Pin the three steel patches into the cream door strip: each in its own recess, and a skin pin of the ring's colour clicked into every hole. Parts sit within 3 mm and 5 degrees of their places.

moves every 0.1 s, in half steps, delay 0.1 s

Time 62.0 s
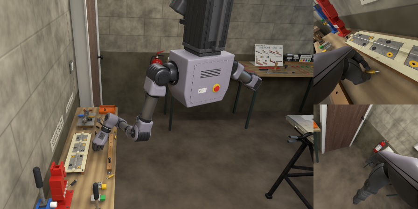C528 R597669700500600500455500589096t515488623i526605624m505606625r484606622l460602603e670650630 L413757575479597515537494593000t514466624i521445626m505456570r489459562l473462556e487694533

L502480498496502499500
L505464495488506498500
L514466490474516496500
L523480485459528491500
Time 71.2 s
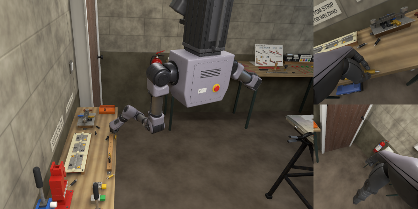C528 R597669700500600500455500589096t515488623i526605624m505606625r484606622l460602603e670650630 L437757628498596526595494531000t514464624i521443626m505456570r489460562l473462556e507694556

L500498498498500502500m500500497r500500497l500500498
L501478492494500501500
L501458480485502504500t502494498i499506498m500500497r500499498l500499498
L501454456468508509500t502495499i500505499
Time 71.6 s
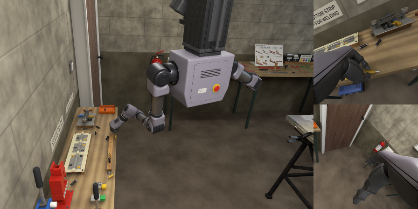C528 R597669700500600500455500589096t515488623i526605624m505606625r484606622l460602603e670650630 L437754626497597523595496531000t514464624i521444626m505456567r489460559l473462554e508694556

L503462430449512512500m500499500r500499500l500499500
L506466416439514512500t502494499m500500501r500499501
L506472414437514514500t501493498i499507497
L505478418439512514500t501492498i499508497
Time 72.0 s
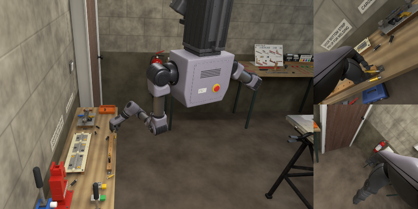C528 R597669700500600500455500589096t515488623i526605624m505606625r484606622l460602603e670650630 L438746609489598487597514520000t515465625i521443626m505456566r488458559l473461553e511695553

L505484420441512515500t501491497i499509496m500500499r500500499l500500499
L504488424445512513500t502490497m500499498r500499498l500499498
L505492422445512513500i499509497m500499498r500499498
L503496417443512513500t503492498i499508498m500499498
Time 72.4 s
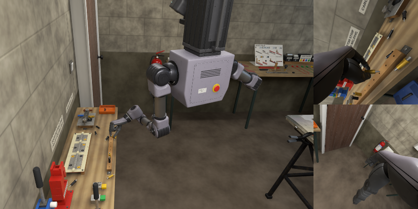C528 R597669700500600500455500589096t515488623i526605624m505606625r484606622l460602603e670650630 L439741590476582448596529502000t514464624i521443626m505455565r488458558l472460552e514695547

L504500414439514512500t503495498i500506498m500501500
L506504412439514514500t502495499m500501502r500501502l500501501
L506508416441512515500m500501503l500501502
L502520436456508511500i499505498r500501502
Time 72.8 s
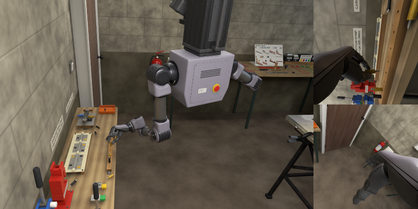C528 R597669700500600500455500589096t515488623i526605624m505606625r484606622l460602603e670650630 L439740570462549421591535477000t515465625i521443626m505456565r488458558l472461552e515696537

L500528460475506506500
L501520484489502502500
hold
L500500502
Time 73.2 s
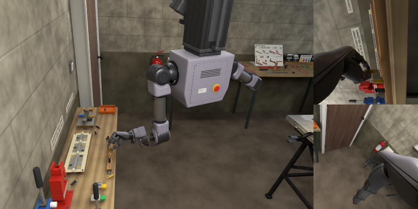C528 R597669700500600500455500589096t515488623i526605624m505606625r484606622l460602603e670650630 L439744563457532416589534468000t515465625i521443626m505456567r488458559l473461554e514696533

L500500500
hold
hold
L500504502497500493500
L500508502496500487500
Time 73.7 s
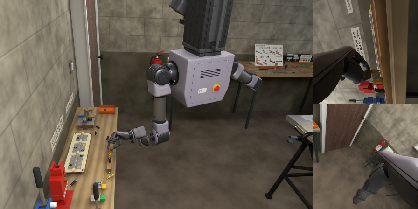C528 R597669700500600500455500589096t515488623i526605624m505606625r484606622l460602603e670650630 L439744563458533415589533468000t515465625i521443626m505456567r488458559l473461554e514696533

L500510502497500491500
L500508500
L500504500
hold
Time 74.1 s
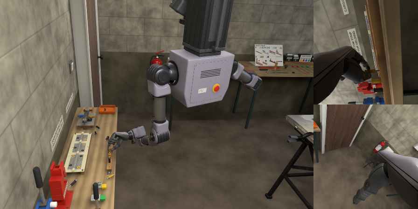C528 R597669700500600500455500589096t515488623i526605624m505606625r484606622l460602603e670650630 L439746563459533415591528468000t515465625i521443626m505456567r488458559l473461554e513696534

hold
L500502500
L500504500
L500506500
L500508502
L500508500
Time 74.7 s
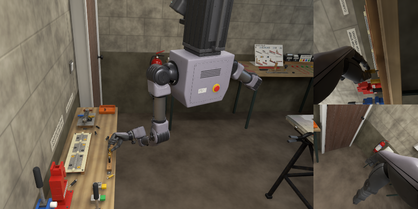C528 R597669700500600500455500589096t515488623i526605624m505606625r484606622l460602603e670650630 L439747563459533415590528468000t515465625i521443626m505456567r488458559l473461554e513696534

L500508500
L500508500
hold
hold
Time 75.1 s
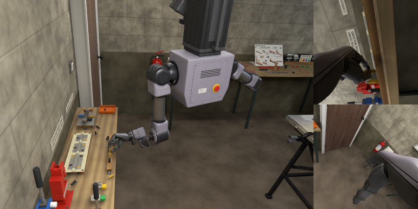C528 R597669700500600500455500589096t515488623i526605624m505606625r484606622l460602603e670650630 L439749563459533415590528468000t515465625i521443626m505456567r488458559l473461554e513696535

hold
L500502500t501497499i500503499l500500501
L500504500t500499500i500501500l500500499
Lt500501500i500499500l500500499
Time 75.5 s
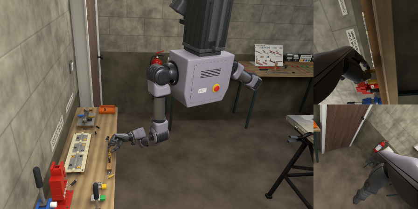C528 R597669700500600500455500589096t515488623i526605624m505606625r484606622l460602603e670650630 L439749563459533415590528468001t515465625i521443626m505456567r488458559l473461554e513696535

Lt500501500l500500499
Lt500501500i500499500
L500496500t500501500i500499500l500500501
L500474500t500505500i500495500
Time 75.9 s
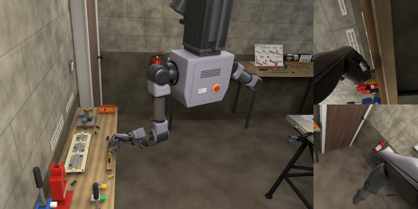C528 R597669700500600500455500589096t515488623i526605624m505606625r484606622l460602603e670650630 L439749563459533415590528468003t515466625i521441626m505456567r488458559l473461553e512696535

L502454502501504496500t501507500i501492500m500500504r500501503l500501503
L505460521507518483500t500507500i501492500m500500505r500501505l500501504
L506476539515530470500m500500505r500501505l500501504
L508490552521538461500i500498500m500500503l500501503
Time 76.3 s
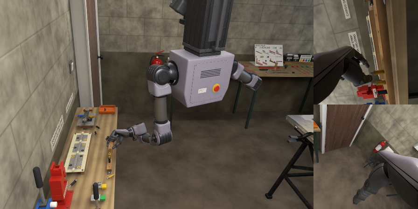C528 R597669700500600500455500589096t515488623i526605624m505606625r484606622l460602603e670650630 L439742565457537418590523463012t515473625i522434626m505456570r489459562l473462556e516695530

L505498556523542457500m500500502r500500502
L505502558523544457500l500500501
L505502558523544457500m500500501
L504502551523542461500
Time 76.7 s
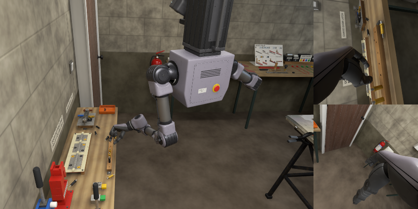C528 R597669700500600500455500589096t515488623i526605624m505606625r484606622l460602603e670650630 L441743579452567444577502436015t515475625i522432626m505456574r489460566l473463559e523693524

L502502551521540461500
L502504551521540461500
L501504555523540459500
L502506553523540457500
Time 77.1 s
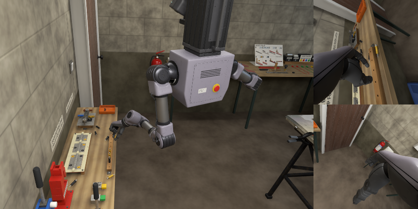C528 R597669700500600500455500589096t515488623i526605624m505606625r484606622l460602603e670650630 L442744592461587470553495416015t515475625i522432626m505456574r489460566l473462559e520693521

L501506559523544455500
L501506557522544455500
L499508555521542457500
L497516542518532466500
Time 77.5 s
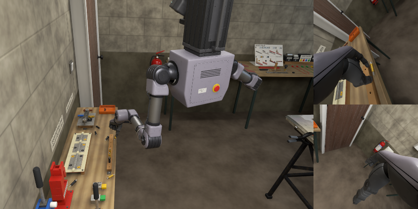C528 R597669700500600500455500589096t515488623i526605624m505606625r484606622l460602603e670650630 L443746606486599495521498402015t515475625i522432626m505456574r489460566l473462559e501694518

L498522524510520477500
L502520511504510487500
L499508504503502494500
hold
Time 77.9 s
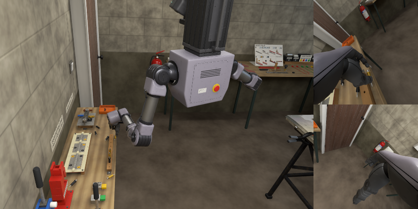C528 R597669700500600500455500589096t515488623i526605624m505606625r484606622l460602603e670650630 L443749611500600503508502400015t515475625i522432626m505456574r489460566l473462559e488692519

hold
hold
L500518498
L498536498
L496536499
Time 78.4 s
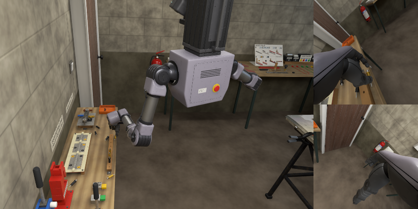C528 R597669700500600500455500589096t515488623i526605624m505606625r484606622l460602603e670650630 L443751611500600503508503400015t515475625i522432626m505456574r489460566l473462559e488692519

L492528497
L488514496
L486504498498502500500
L486500510
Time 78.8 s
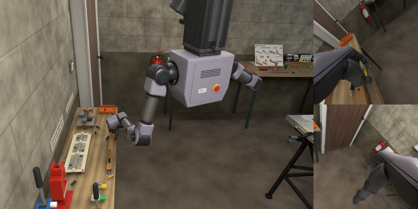C528 R597669700500600500455500589096t515488623i526605624m505606625r484606622l460602603e670650630 L442757610501600503508503400015t515475625i522432626m505456574r489460566l473462559e488692521

L488500524
L492500535t500500499
L493498545
L494500548t499498499
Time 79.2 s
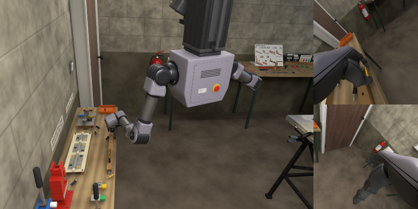C528 R597669700500600500455500589096t515488623i526605624m505606625r484606622l460602603e670650630 L439757615501600502508502400017t516476625i522432626m505456574r489460566l473462559e486693526

L494500548
L495500542t498498500
L496498538t499499500
L497500528
